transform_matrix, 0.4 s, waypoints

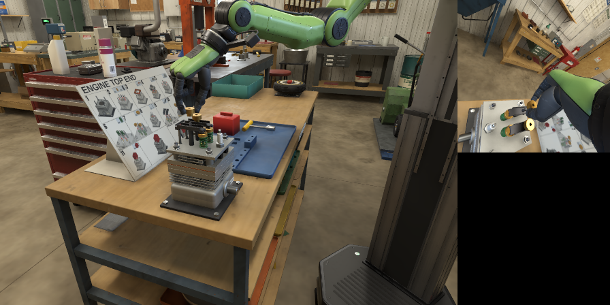R 709 -220 1062, 6 -11 -99, 100 0 6, 8, tips 15 30 124, 15 63 125, 7 45 63, -10 43 56. Base. Camera 969 365 1240, -48 -77 -42, -85 53 -1
matrix: 0.003 0.998 0.059 0.709 0.994 0.004 -0.111 -0.220 -0.111 0.059 -0.992 1.062; gripper: 0.008; thumb: 0.015 0.030 0.124; index: 0.015 0.063 0.125; middle: 0.007 0.045 0.063; ring: -0.010 0.043 0.056
base: 0.000 0.000 0.000

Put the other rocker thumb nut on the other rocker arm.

matrix: 0.003 0.998 0.058 0.708 0.994 0.003 -0.109 -0.219 -0.109 0.058 -0.992 1.056; gripper: 0.000; thumb: 0.017 0.041 0.122; index: 0.017 0.054 0.123
